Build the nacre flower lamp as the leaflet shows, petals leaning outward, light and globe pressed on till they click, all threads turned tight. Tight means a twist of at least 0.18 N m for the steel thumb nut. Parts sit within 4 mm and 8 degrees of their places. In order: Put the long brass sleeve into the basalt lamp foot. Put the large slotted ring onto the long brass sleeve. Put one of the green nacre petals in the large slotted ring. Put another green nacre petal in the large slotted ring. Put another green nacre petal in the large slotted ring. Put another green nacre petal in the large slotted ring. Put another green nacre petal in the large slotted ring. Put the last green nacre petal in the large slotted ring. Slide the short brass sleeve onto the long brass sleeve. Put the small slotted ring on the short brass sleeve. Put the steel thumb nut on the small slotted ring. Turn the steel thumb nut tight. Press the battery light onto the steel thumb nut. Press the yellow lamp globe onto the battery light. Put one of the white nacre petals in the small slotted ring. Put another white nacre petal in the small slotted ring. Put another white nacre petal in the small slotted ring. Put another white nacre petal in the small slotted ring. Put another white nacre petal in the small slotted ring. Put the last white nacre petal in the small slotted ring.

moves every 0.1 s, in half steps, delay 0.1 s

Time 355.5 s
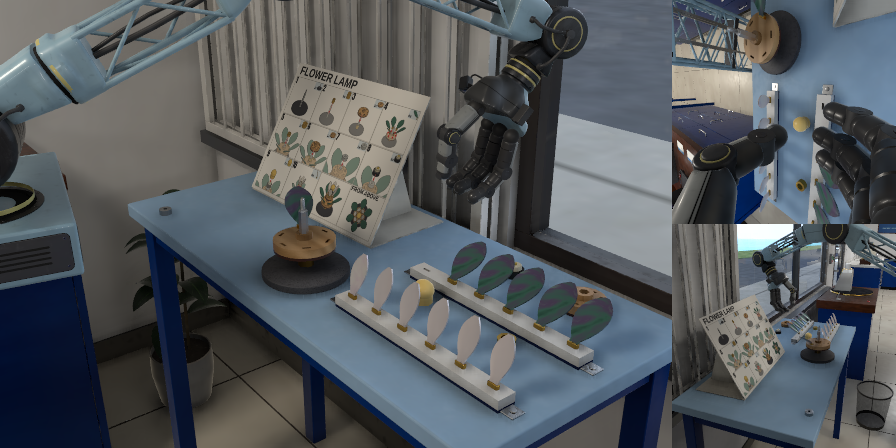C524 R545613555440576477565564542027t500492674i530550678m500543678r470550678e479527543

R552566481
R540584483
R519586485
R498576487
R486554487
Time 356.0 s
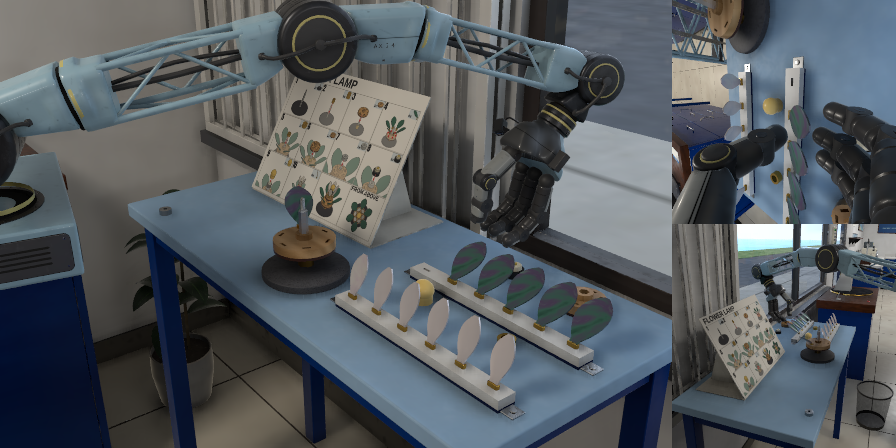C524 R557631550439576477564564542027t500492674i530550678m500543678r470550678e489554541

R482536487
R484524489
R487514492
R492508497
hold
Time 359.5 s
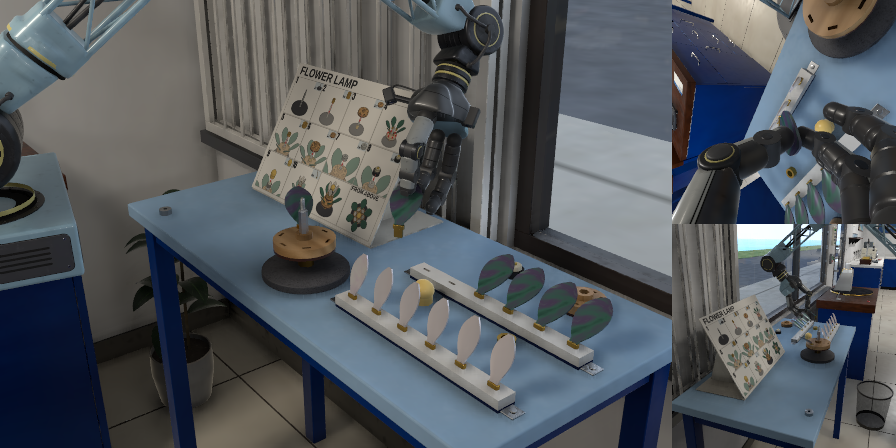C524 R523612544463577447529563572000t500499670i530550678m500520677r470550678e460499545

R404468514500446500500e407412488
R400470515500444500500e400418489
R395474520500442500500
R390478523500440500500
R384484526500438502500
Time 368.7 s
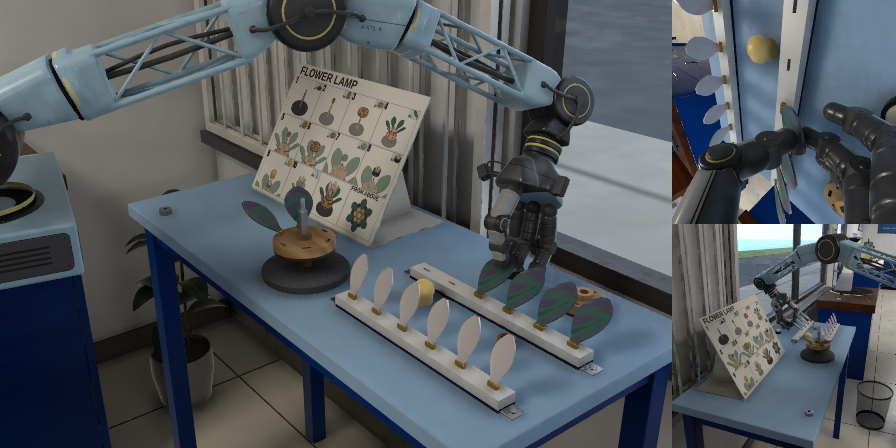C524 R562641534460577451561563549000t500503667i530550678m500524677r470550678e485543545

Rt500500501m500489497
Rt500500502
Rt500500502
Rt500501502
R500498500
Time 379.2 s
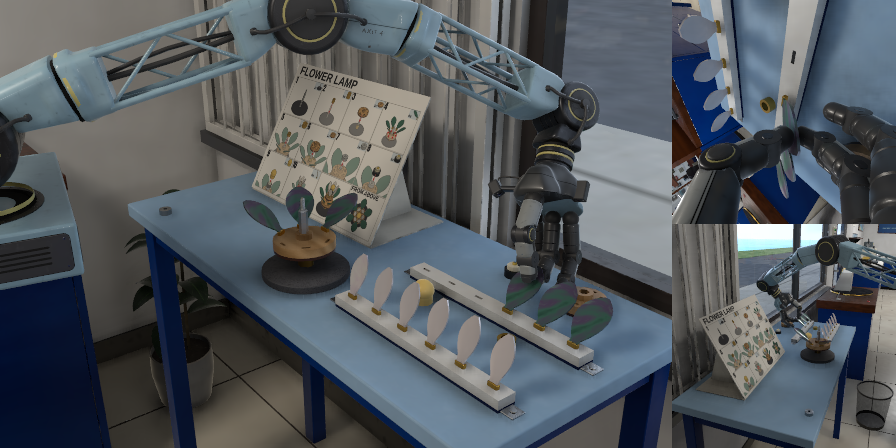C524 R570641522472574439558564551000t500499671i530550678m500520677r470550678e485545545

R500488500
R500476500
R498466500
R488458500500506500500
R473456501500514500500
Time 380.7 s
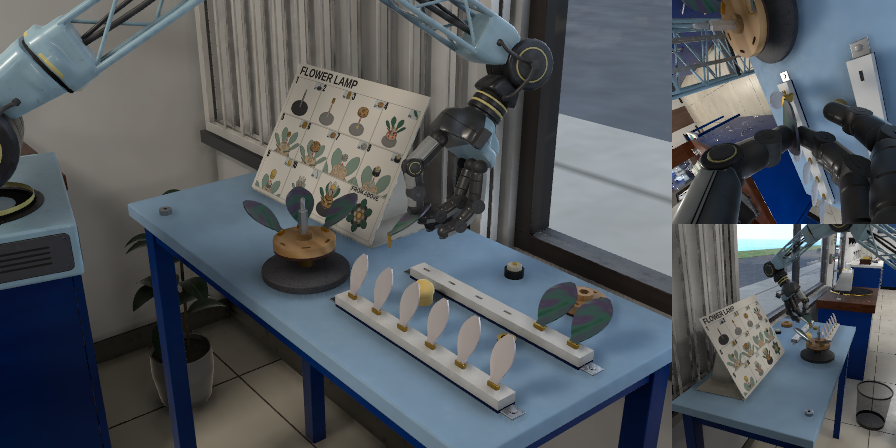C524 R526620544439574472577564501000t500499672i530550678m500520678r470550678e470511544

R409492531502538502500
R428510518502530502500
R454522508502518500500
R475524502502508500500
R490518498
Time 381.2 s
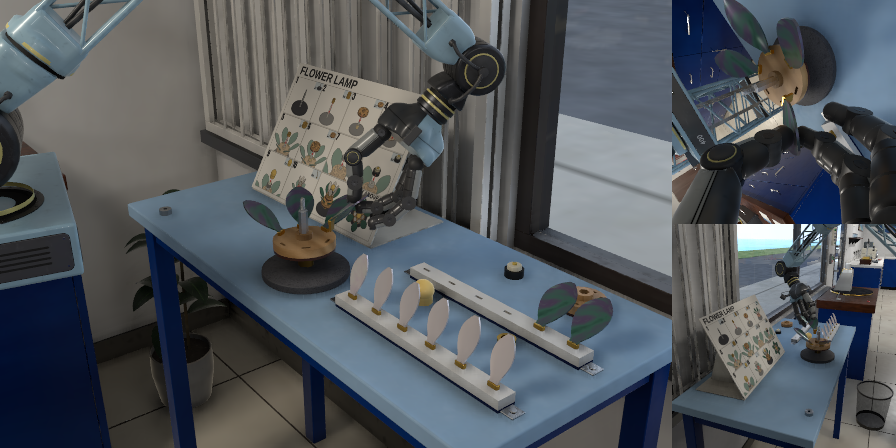C524 R504620552433574491574564479000t500499672i530550678m500520678r470550678e460498542

R498512498
hold
hold
R500500500
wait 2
R502502502496504501500
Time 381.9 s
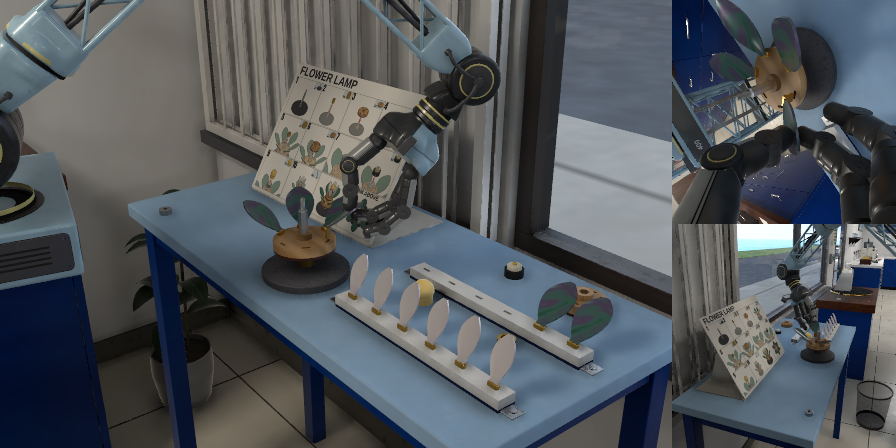C524 R503623552433574492573564478000t500499672i530550678m500520678r470550678e461499542

R501504504494506501500
R500506502
R496506497500502500500
R497506495
R499506496
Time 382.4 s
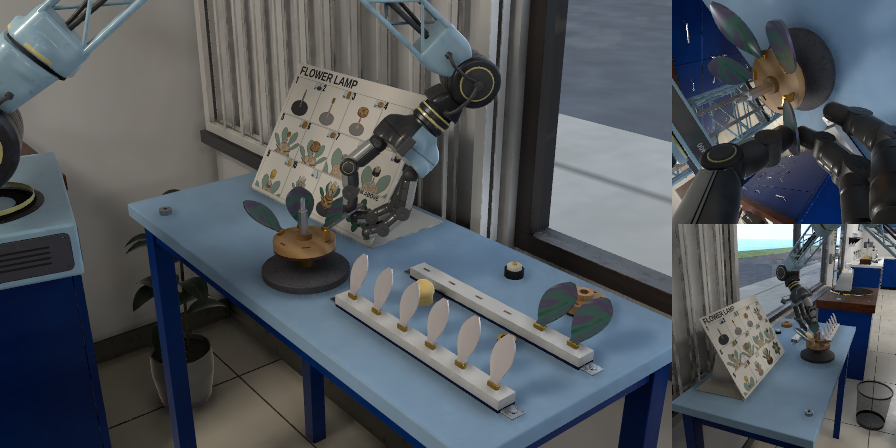C524 R503624552432573492572564474000t500499672i530550678m500520678r470550678e461500542

R498504498
R498504498
R500506500
R499508504498500498500
R499512504
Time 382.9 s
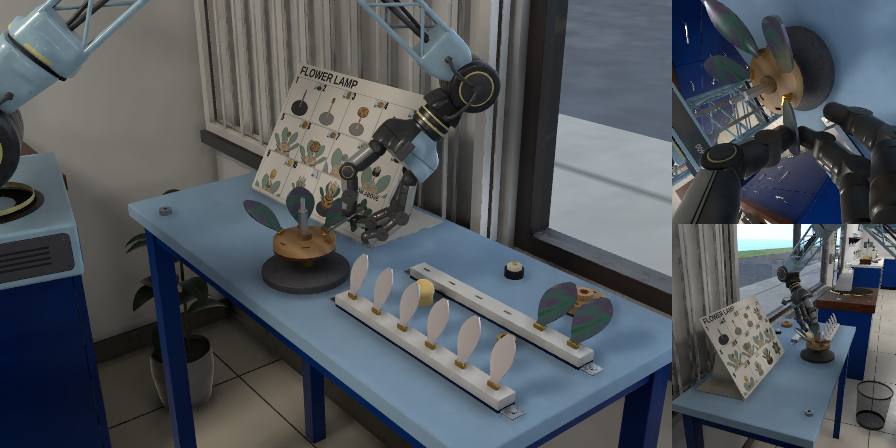C524 R502626552432573493572564474000t500499672i530550678m500520678r470550678e462501542

R498512502498500498500
R500508500
R500502500
hold
hold
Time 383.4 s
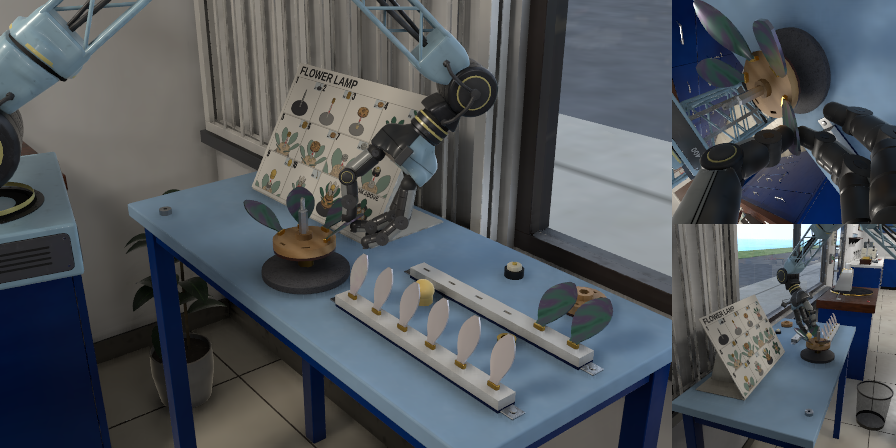C524 R502628552433574492573563473000t500499672i530550678m500520677r470550678e462501543

Rt500485503m500508500
Rm500507499
Rt500485503m500506498
Rt500496501m500509500
Rt500503500m500511501
Rt500506499m500513502
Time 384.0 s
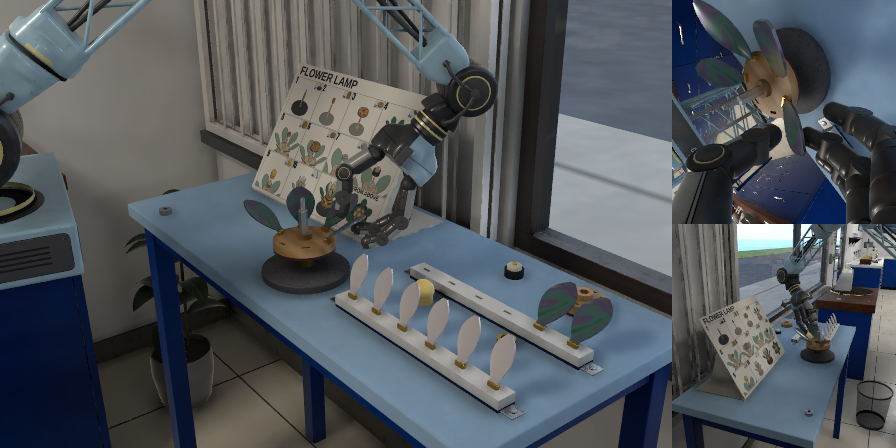C524 R502628552433574492573563473020t500485675i530550678m500528676r470550678e462501543

Rm500510501
hold
Rt500502500m500503500
hold
hold
R504496499
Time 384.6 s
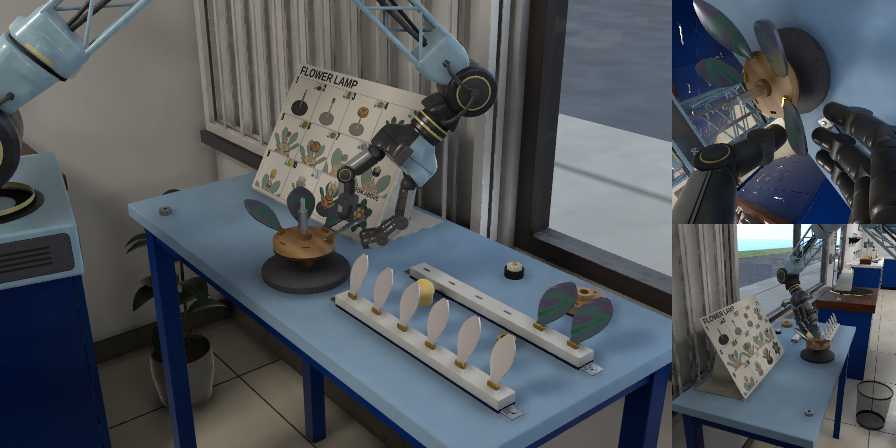C524 R502628552433574492573563473027t500491674i530550678m500542678r470550678e462501543

R511490498
R521480496500496500500
R536470492500490500500
R557466486502480500500
R577470479502470500500
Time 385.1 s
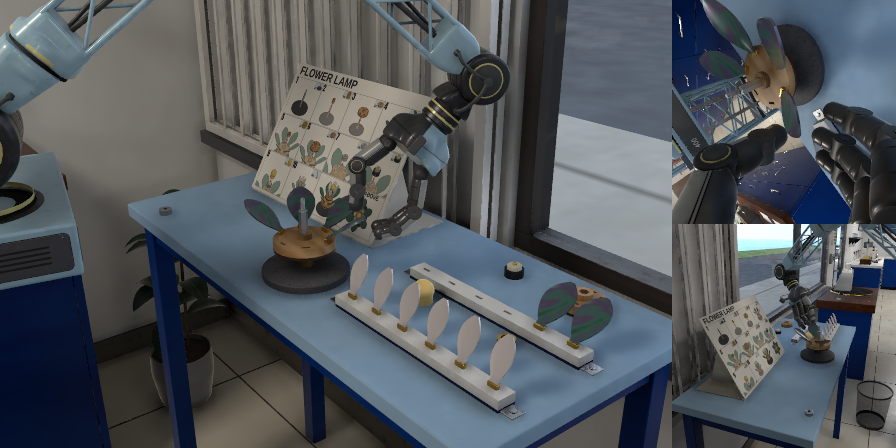C524 R509623551434574488575563478027t500492674i530550678m500542678r470550678e463502543

R596480474502460502500
R609492470500454502500
R614502465500452500500
R614506461500452500500
R613512459500452500500
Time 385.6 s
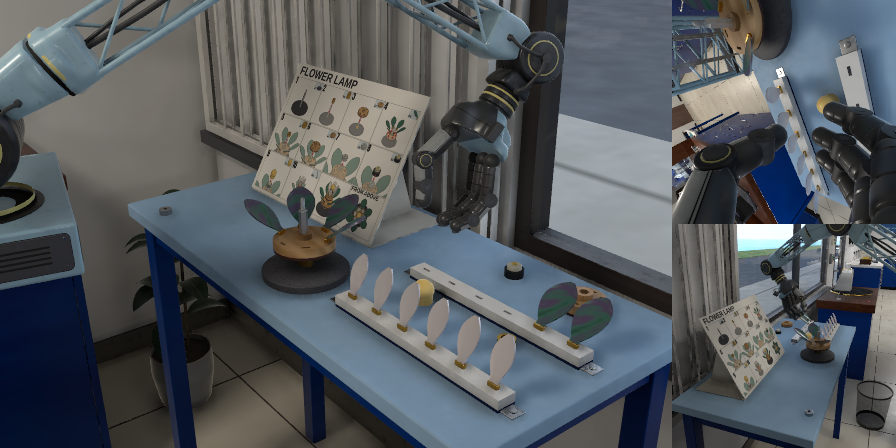C524 R537619542443574465577564509027t500492674i530550678m500542678r470550678e473516544

R611518457500450502500
R608520450500450502500
R605522445500452500500
R600530440500456498500
R590536437498462498500
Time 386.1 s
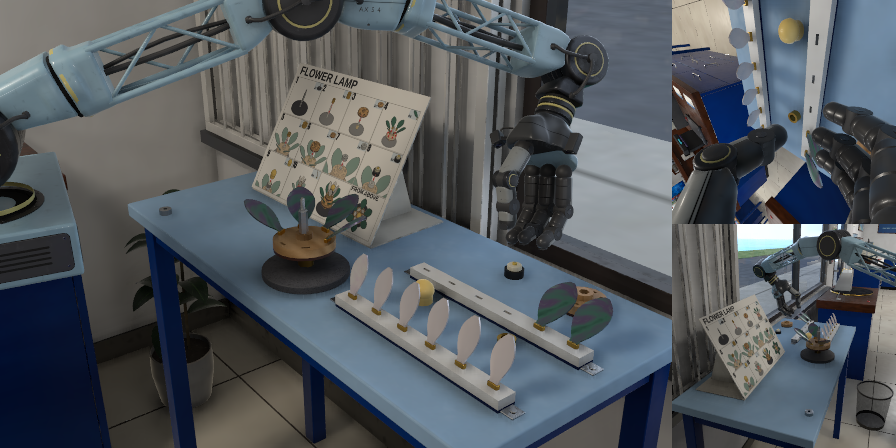C524 R567623528461574445565564541027t500492674i530550678m500542678r470550678e484540544

R574546436498474500500
R555552441498486500500
R529552452
R506544465498496498500
R492534474
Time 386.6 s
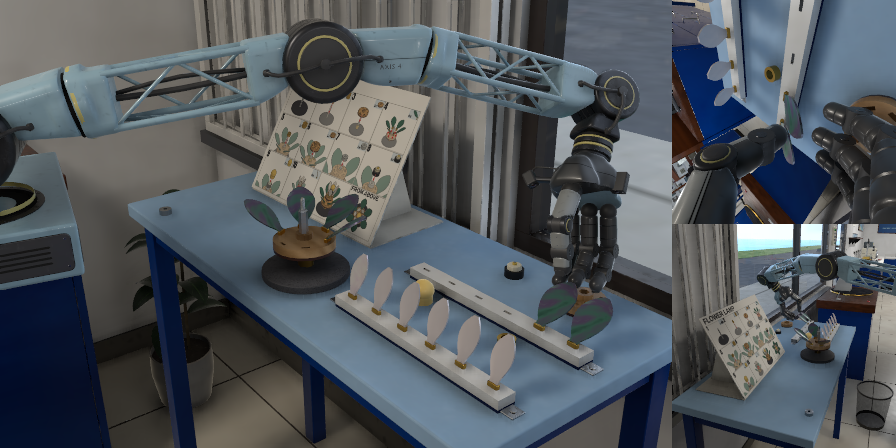C524 R582636513470573439557565550027t500492674i530550678m500542678r470550678e491561538

R489526480
R490516486
R493508493
hold
hold
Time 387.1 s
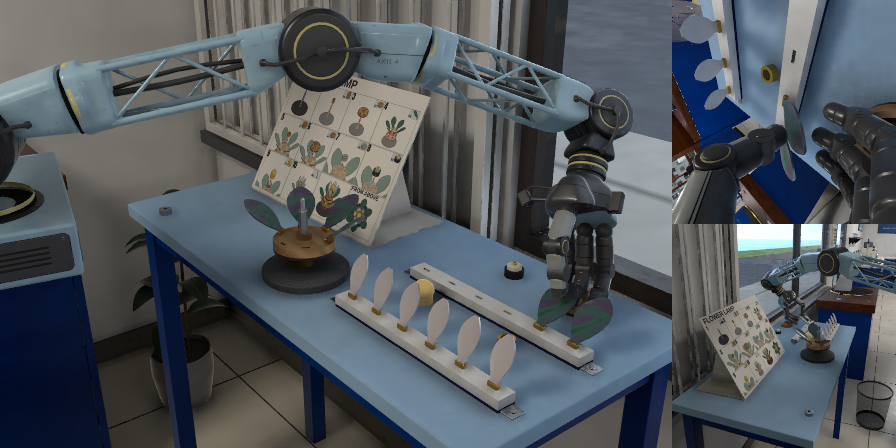C524 R580641509471573438557565550027t500492674i530550678m500542678r470550678e490556537

hold
Rt500512492m500490500
Rm500492501
Rm500489499
Rm500489499
Rt500502499m500489498
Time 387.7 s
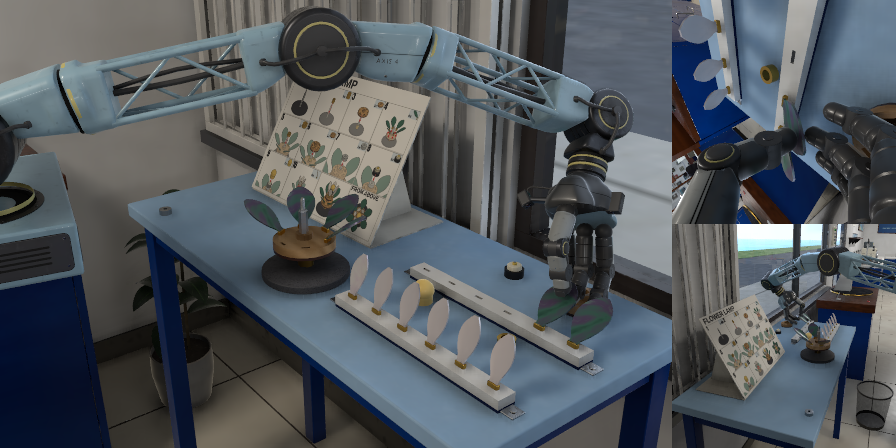C524 R580641509471573438557565550006t500502667i530550678m500532678r470550678e490556537

Rm500490499
Rm500490499
Rt500500501m500490499
Rt500499502m500489498
Rt500498503
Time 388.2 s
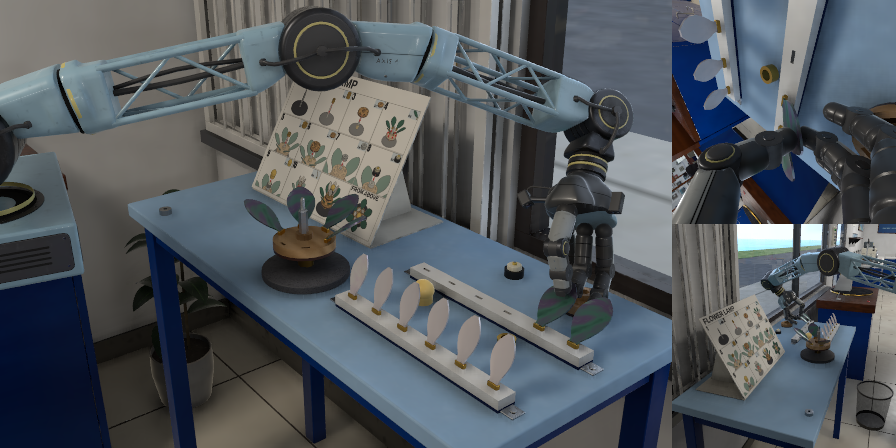C524 R580641509471573438557565550000t500502668i530550678m500522678r470550678e490556537

Rt500498503
hold
Rt500502501
R498494498
R498486500
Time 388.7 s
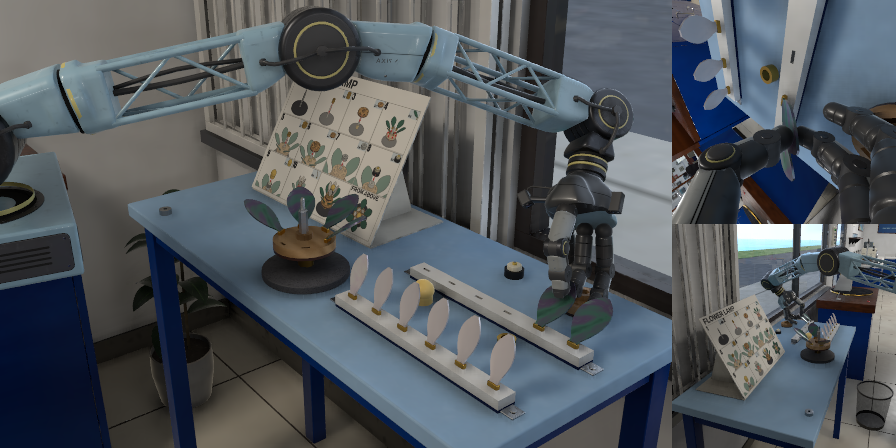C524 R580641509471573438557565550000t500498672i530550678m500520678r470550678e490556537

R500476500
R500464500
R498452500
R496440501
R492430501
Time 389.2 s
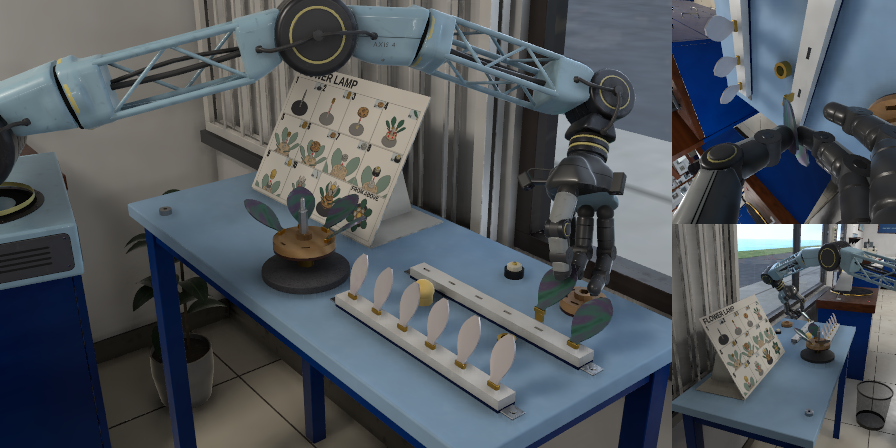C524 R579631509471573438557565550000t500499672i530550678m500520678r470550678e489551537

R488426500
R490438498
R494458499
R498480500
hold
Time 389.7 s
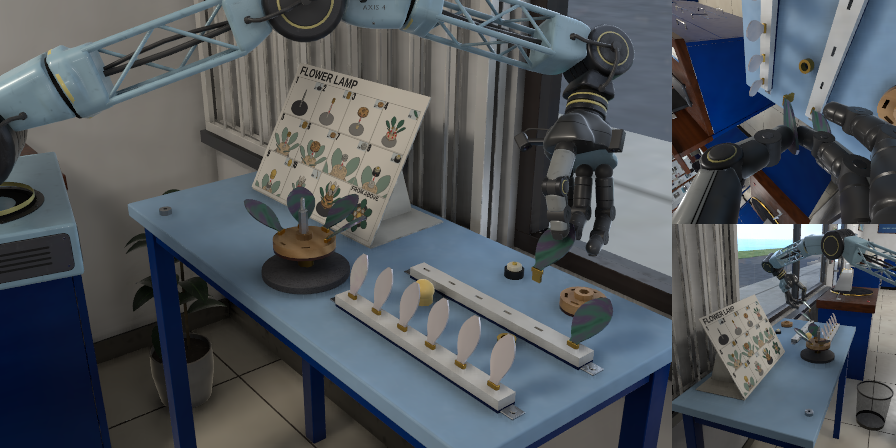C524 R577616509472573438557564551000t500499672i530550678m500520678r470550678e485539537

hold
hold
B499500500
B491500500
B476500500
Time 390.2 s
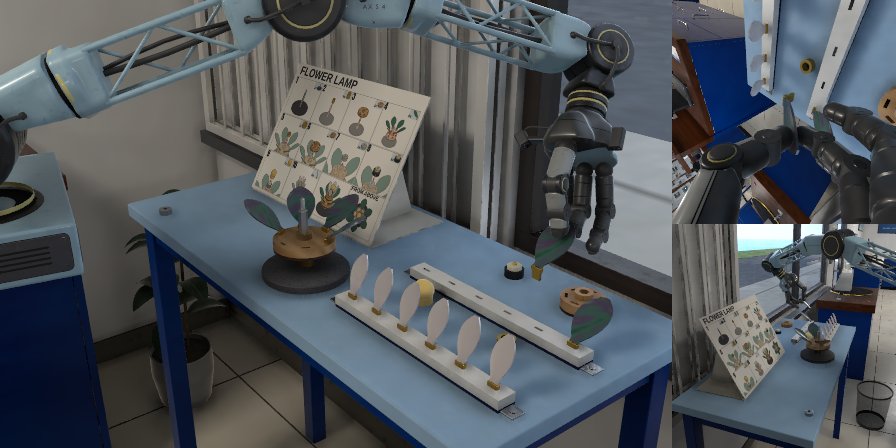C524 R577616509471573438557565550000t500499672i530550678m500520678r470550678e485539537

B461500500
B454500501
B455500501
B464500500
B478500500
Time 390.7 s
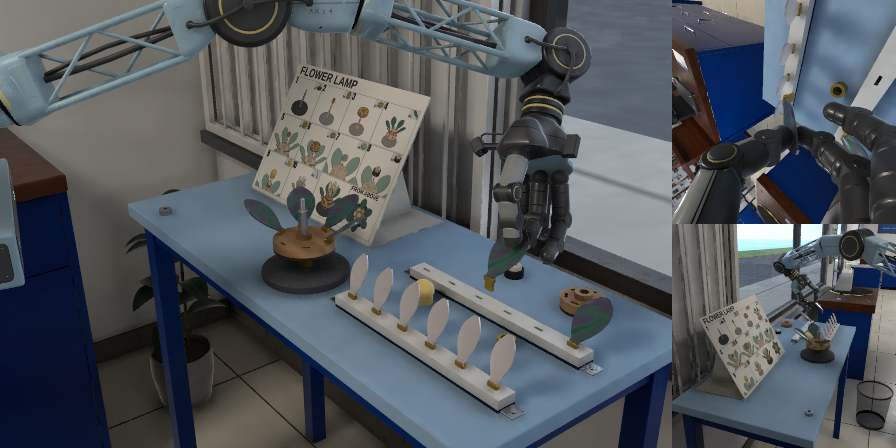C524 R557616501471573438557565550000t500499672i530550678m500520678r470550678e467539530

hold
hold
hold
hold
hold
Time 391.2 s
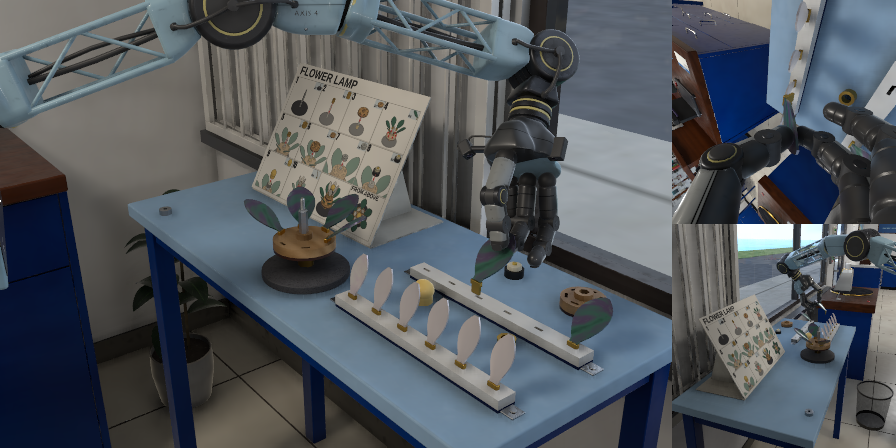C524 R554616500471573438557565550000t500499672i530550678m500520678r470550678e462539528

hold
R492492499500510500500
R482482497500522500500
R465474494500542500500
R444470496500560500500
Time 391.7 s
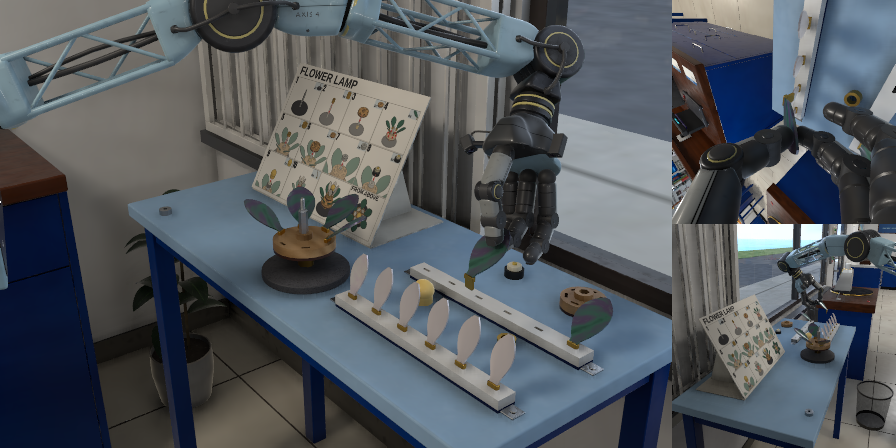C524 R551613499465573442563564543000t500499672i530550678m500520678r470550678e462540526

R429472498500572502500
R418480502500578502500
R415488509500578502500
R412492517502578502500
R415494521502580502500
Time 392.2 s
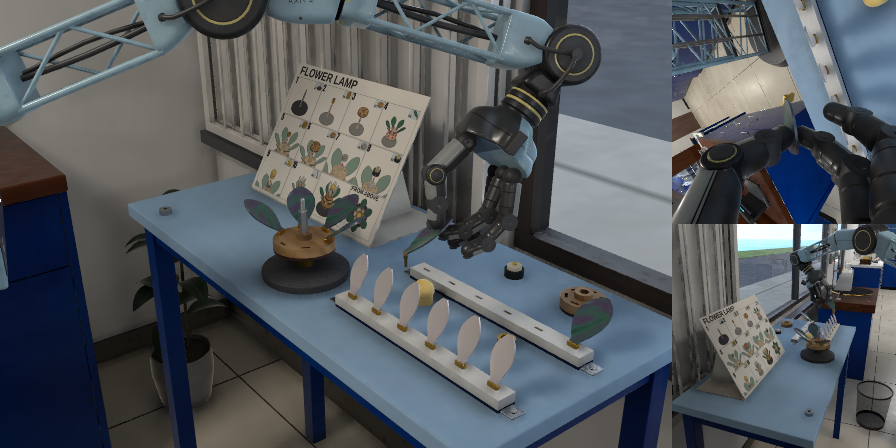C524 R529609501436574477577564494000t500499672i530550678m500520678r470550678e462533516

R417496524502580502500
R418498528502580500500
R419498532502578500500
R423498535502574500500
R424500539500572500500
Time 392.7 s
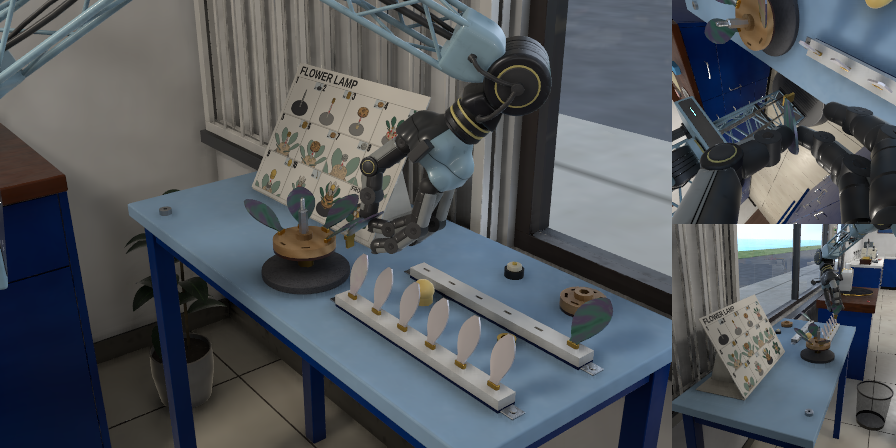C524 R507609510437573525553565445000t500499672i530550678m500520678r470550678e450510506

R426500542500574500500
R427500544500574498500
R429502546500572498500
R430502549500572500500
R432504553500572500500
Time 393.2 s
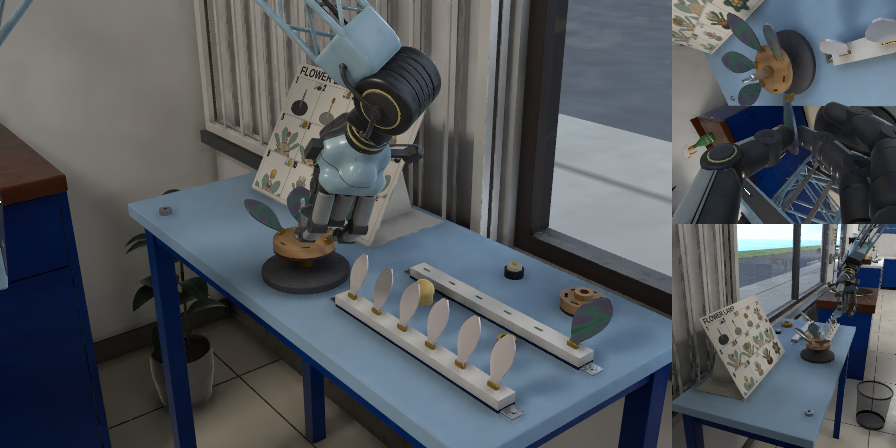C524 R488609523467573560507565424000t500499672i530550678m500520678r470550678e429486504

R431506557498572500500
R433510559498572500500
R437514560498570500500
R443520557498566500500e411456498
R449528550498554500500e438470497
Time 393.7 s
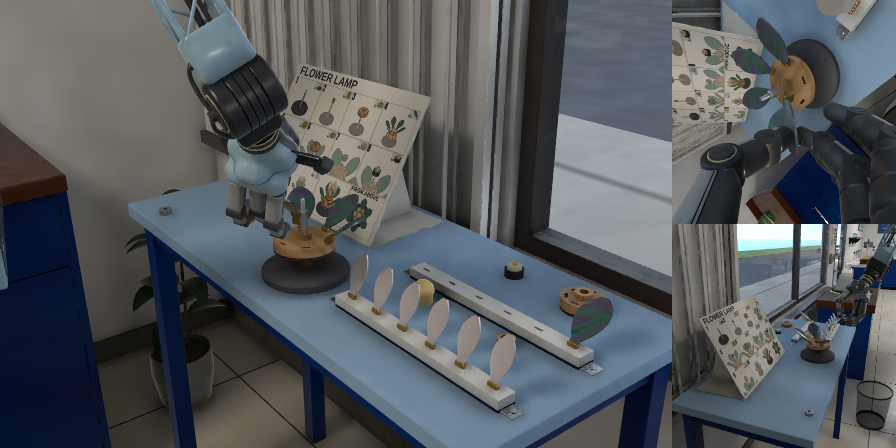C524 R472612539511573568459565436000t500499672i530550678m500520678r470550678e403468506

R455536539498542500500e467486500
R468540529498528500500e496498501
R481534515500514500500
R491524506
R495514503
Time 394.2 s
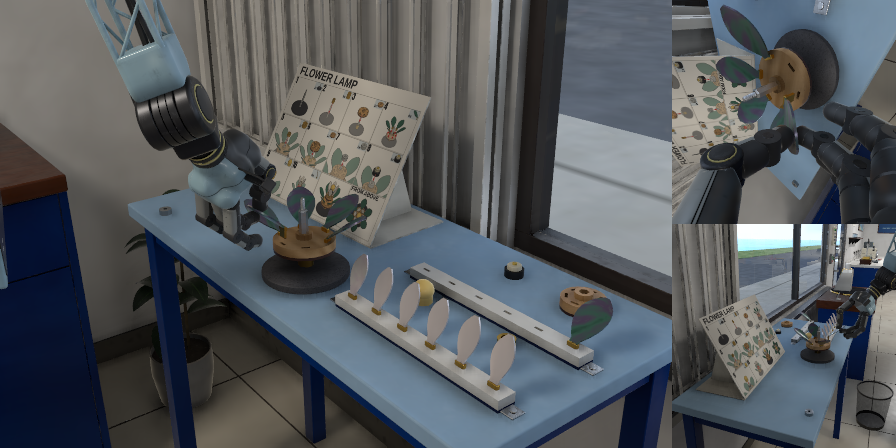C524 R464621547529573562443565450000t500499672i530550678m500520678r470550678e396465506

R498506502
hold
hold
R498504498498502498500
R494506497499504494500
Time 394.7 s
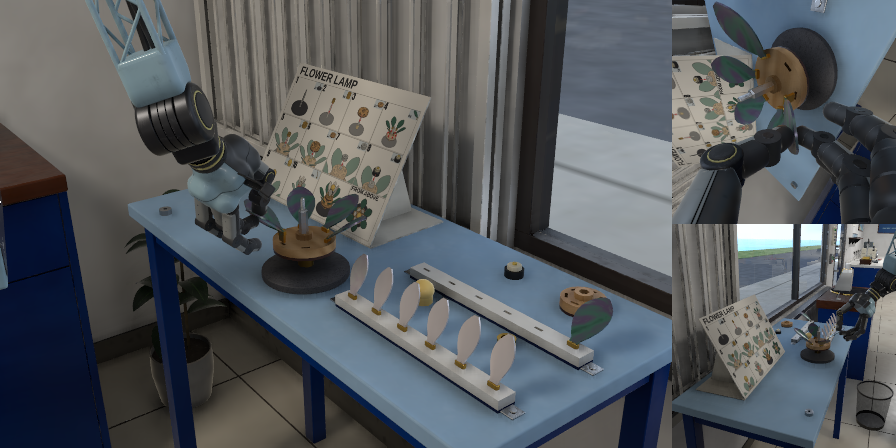C524 R464623547529573562443565450000t500499672i530550678m500520678r470550678e398466506

R494506501
R497506504
R499506504
R497506504
R497504504
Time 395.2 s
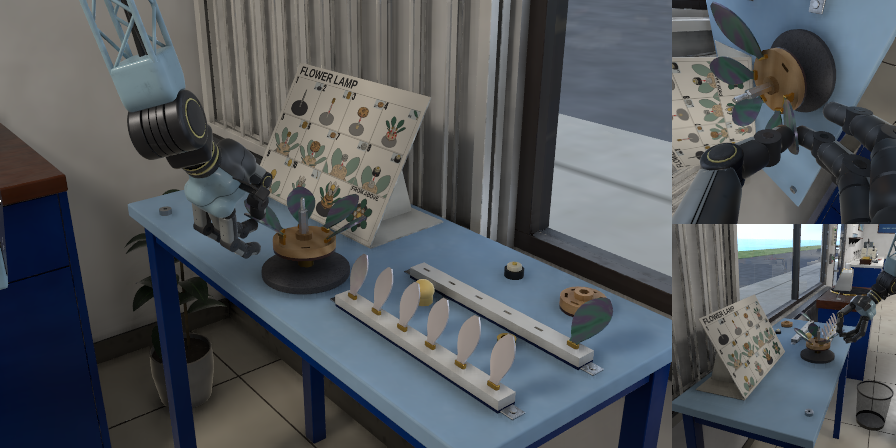C524 R463625547532572561444566451000t500499672i530550678m500520678r470550678e399466506

R498504502
R503506496500498502500
R508508491500496502500
R507512493500496502500
R505512497
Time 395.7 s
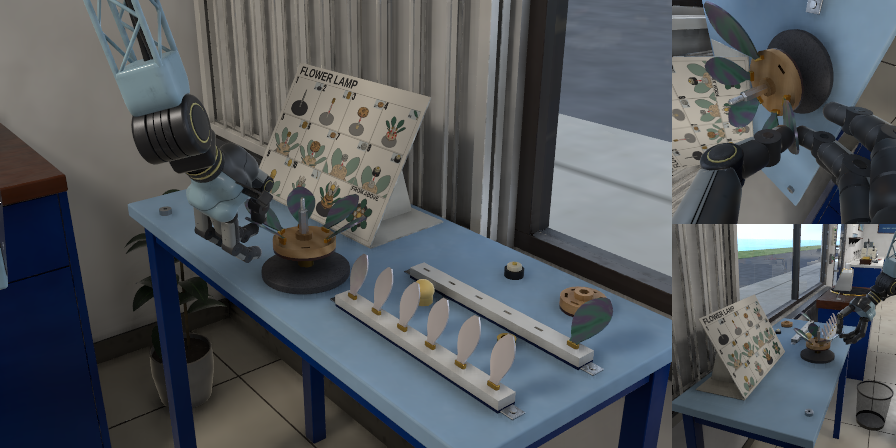C524 R463626547530573561444566450000t500499672i530550678m500520678r470550678e402467506

R502508500
hold
hold
hold
Rt500489502m500508500
Rt500487502
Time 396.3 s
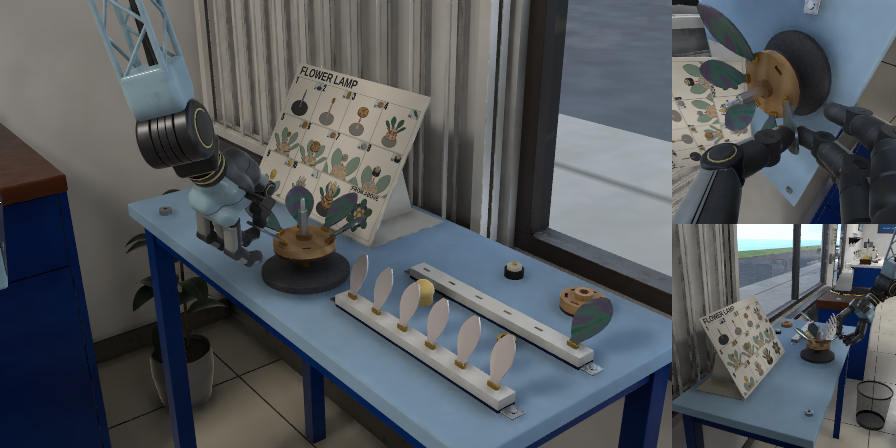C524 R464628547530573562444565449000t500499672i530550678m500520678r470550678e404469506

Rt500487501m500507498
Rt500494501m500509500
Rt500501500m500511500
Rt500504500m500512501
Rt500505500m500510501
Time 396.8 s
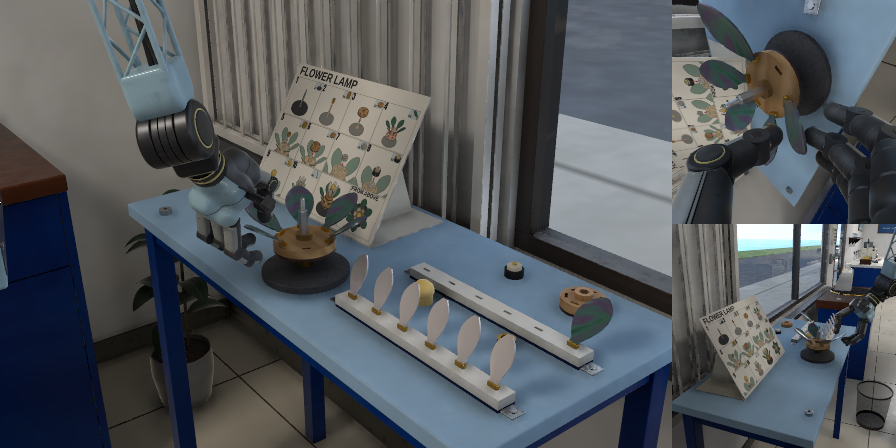C524 R464628547530573562444565449023t500487674i530550678m500534677r470550678e404469506

hold
hold
R497496495
R494488491m500501500
R490472488
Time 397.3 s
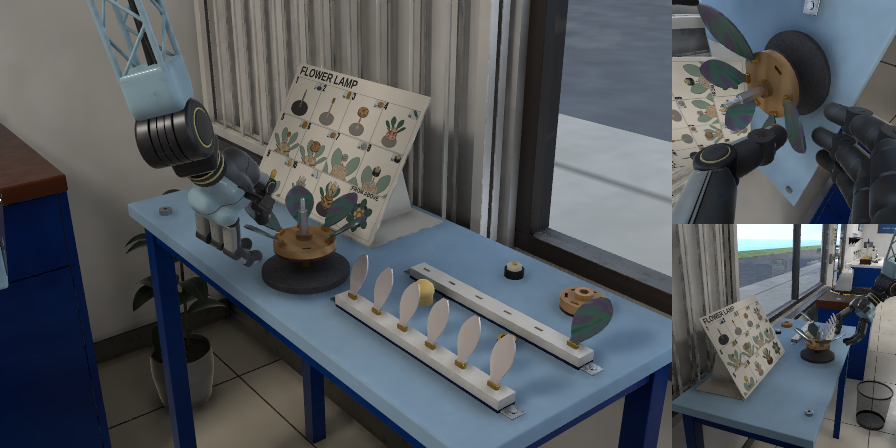C524 R463627546530573562444565449027t500491674i530550678m500542678r470550678e404468506

R488456488
R490438490498498500500
R495430495
R498442500
R500462500
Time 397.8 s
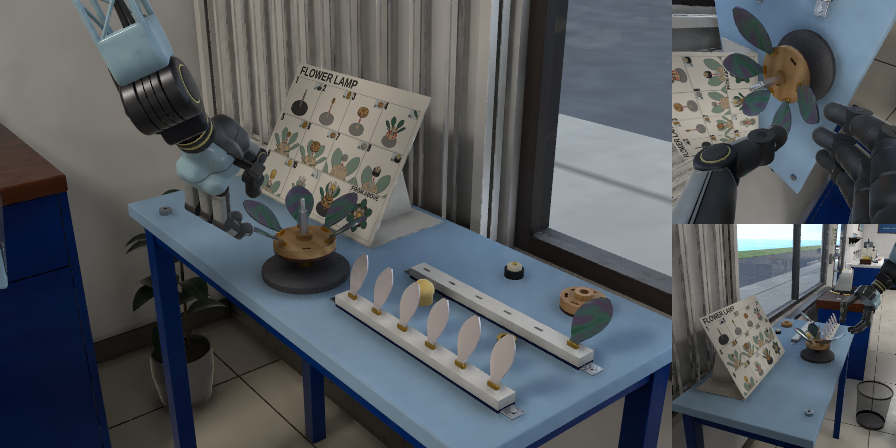C524 R461613544530574561444565449027t500492674i530550678m500542678r470550678e387461505

R502482500
R502494500
hold
hold
hold
B509500500
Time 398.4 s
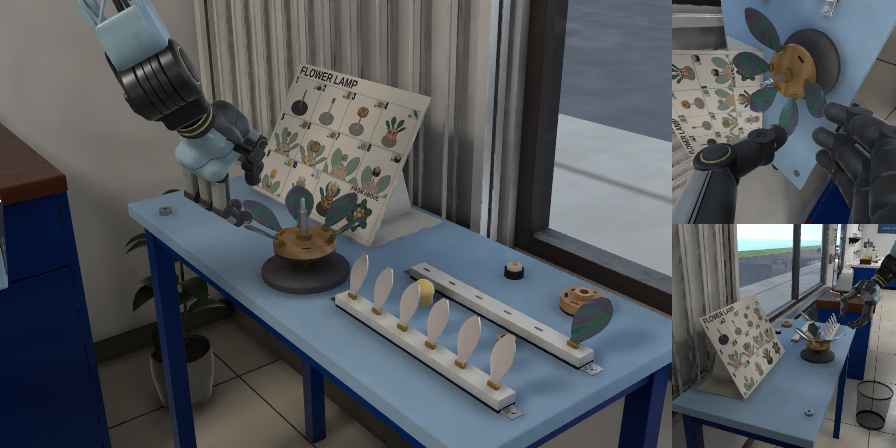C524 R461609544529574561444565449027t500492674i530550678m500542678r470550678e381459505

B525500500
R506504503500500502500 B539500500
B545500500
B544500500
B536500500
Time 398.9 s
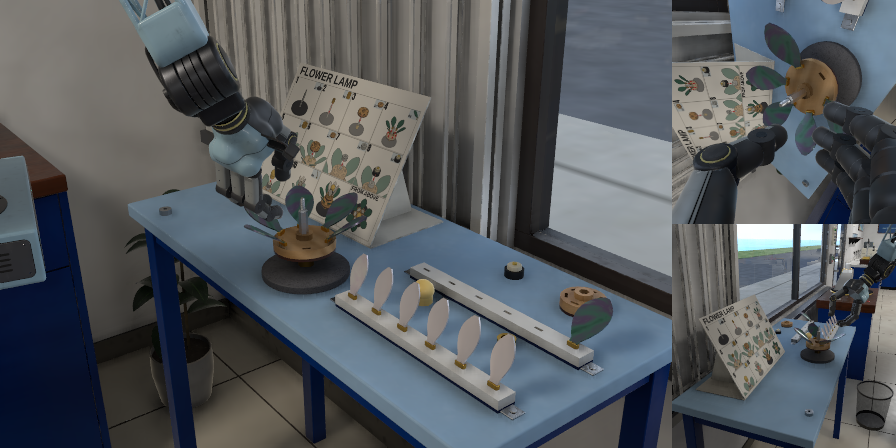C524 R475609549529574561444565449027t500492674i530550678m500542678r470550678e395459510

B522500500
hold
R494496497
hold
hold
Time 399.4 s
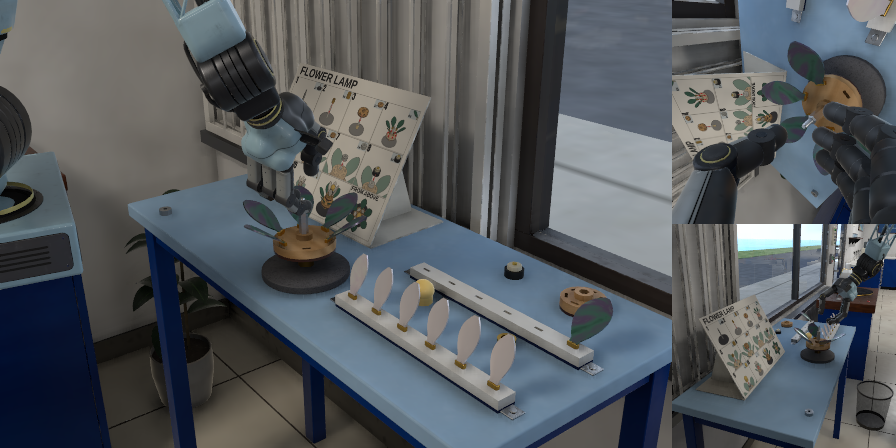C524 R484609553529574561444565448027t500492674i530550678m500542678r470550678e404459514

R492494490500490500500
R484486475502476500500
R484484454504460501500e528508493
R488486439504446503500e550516493
R504496434503438505500
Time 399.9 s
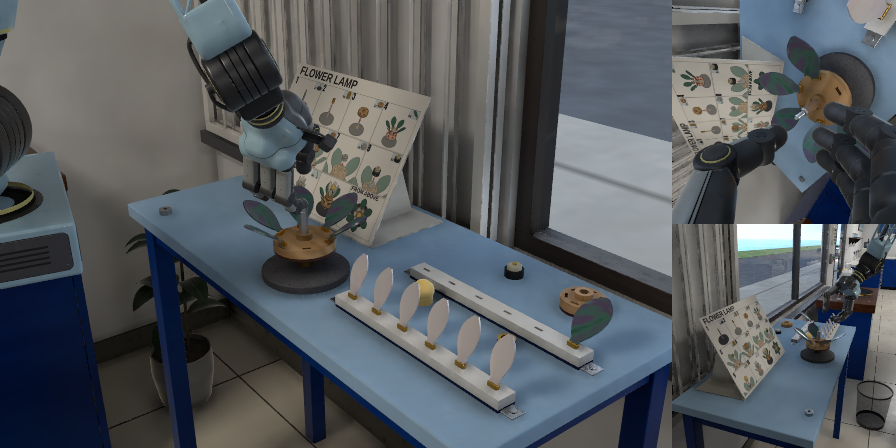C524 R481607548519573566453566441027t500492674i530550678m500542678r470550678e406460513

R526508435503436505500
R543518439501438504500
R556522449501440504500
R564522459501442504500
R571526466501444506500
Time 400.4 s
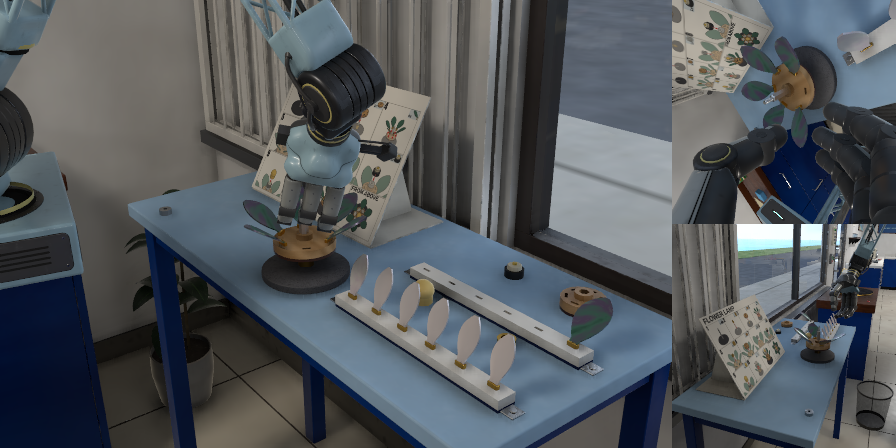C524 R488609531478572566490565425027t500492674i530550678m500542678r470550678e432471509

R576526471501442506500
R581526476501440504500
R585526478499438504500
R586526483499436504500
R588524485499436504500
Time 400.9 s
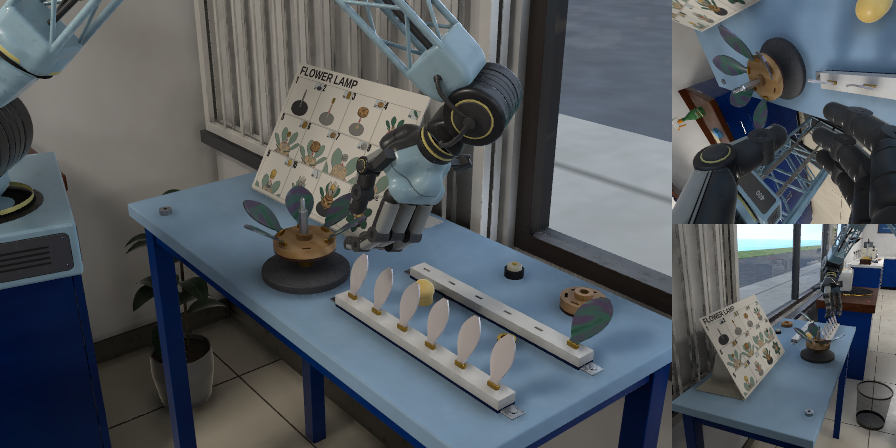C524 R508615522443570543528566430027t500492674i530550678m500542678r470550678e460493511

R590522485499436504500
R594522488497432504500
R595522490497430504500
R597520493495428503500
R597518491496426501500
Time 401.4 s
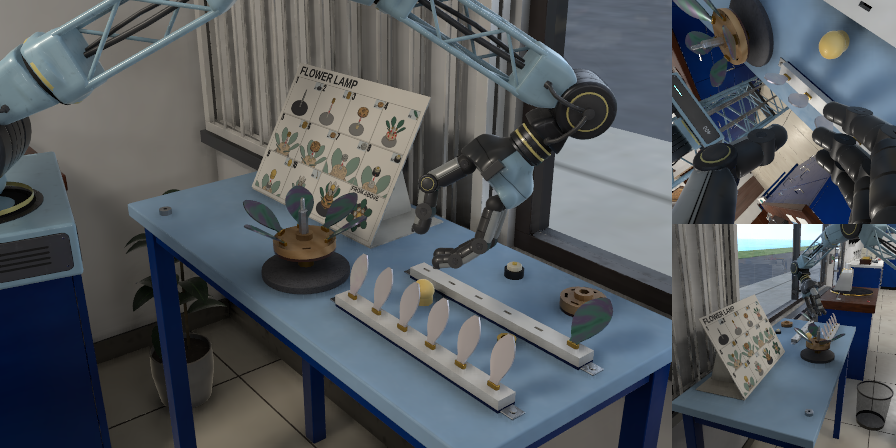C524 R533621517427568501561567458027t500492674i530550678m500542678r470550678e480522519

R603518492496422501500
R609518491494418501500
R609518491492416501500
R608516489492416501500
R606516484492416499500
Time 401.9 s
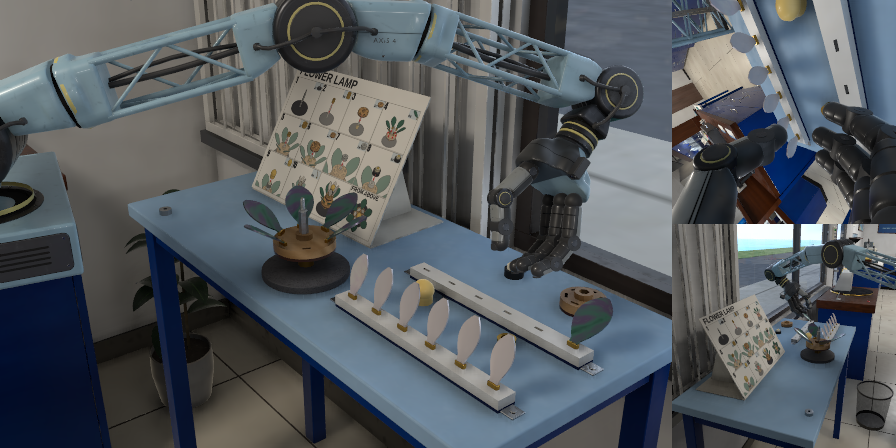C524 R562625513445566449574567506027t500492674i530550678m500542678r470550678e489550534

R605520478492416497500
R590528471494424497500
R569538465497438495500
R541546461499460496500
R517542462499478496500
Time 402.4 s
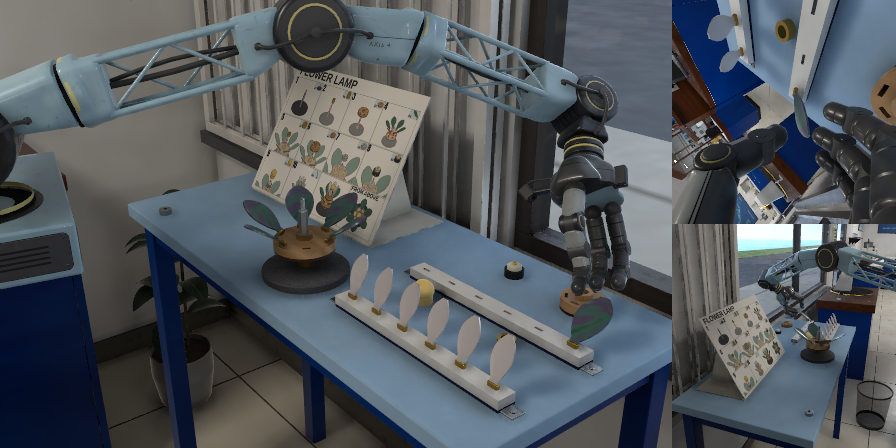C524 R588632505490563423555568548027t500492674i530550678m500542678r470550678e487550542

R502536468500488498500
R494526477
R493516484
R494512489
hold
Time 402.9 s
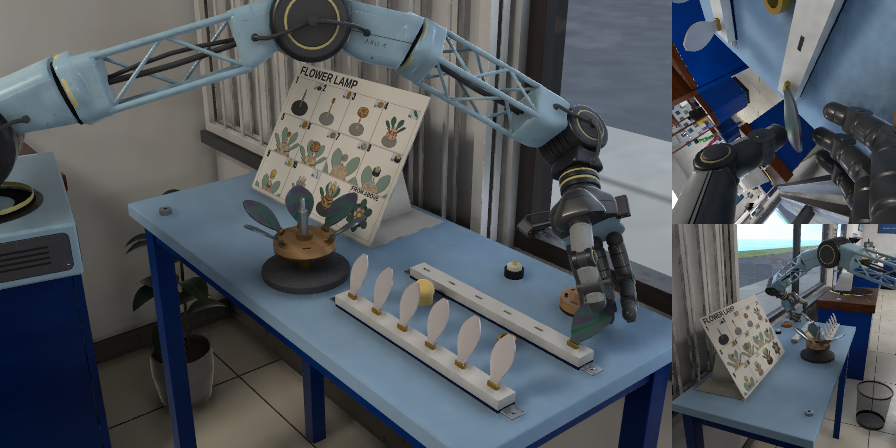C524 R589641498499562422551568553027t500492674i530550678m500542678r470550678e487547541

hold
hold
hold
Rt500512492m500492501
Rm500488499
Rt500510494m500488499
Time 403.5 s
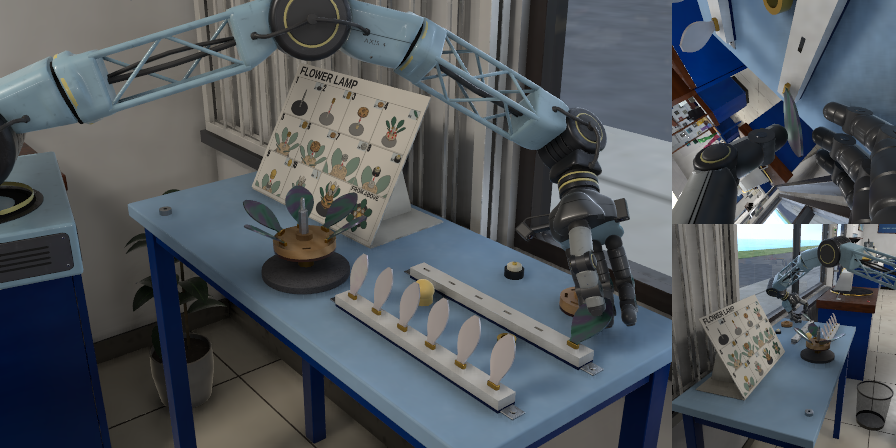C524 R589641497499562422551568553024t500494673i530550678m500541678r470550678e487546540

Rm500488498
Rm500489499
Rm500490499
Rt500501501m500490499
Rt500500502m500489498
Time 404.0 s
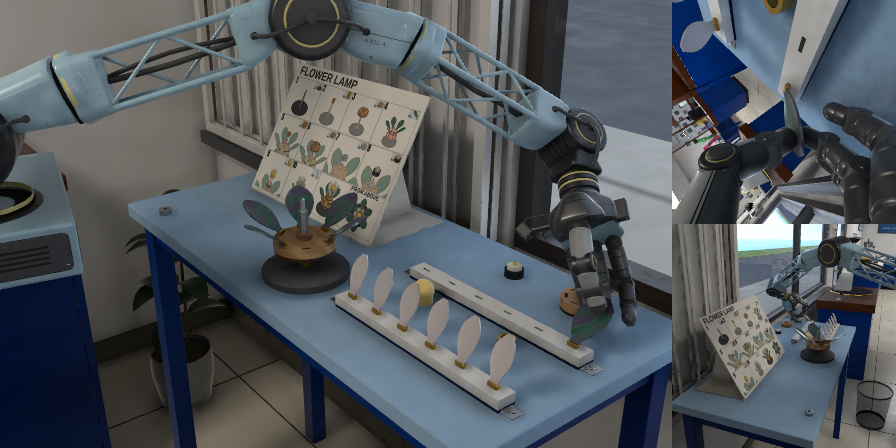C524 R589641497499562422551568553000t500502668i530550678m500524677r470550678e487546540

Rt500499502
hold
hold
R498494500t500501499
R498488500t500502498
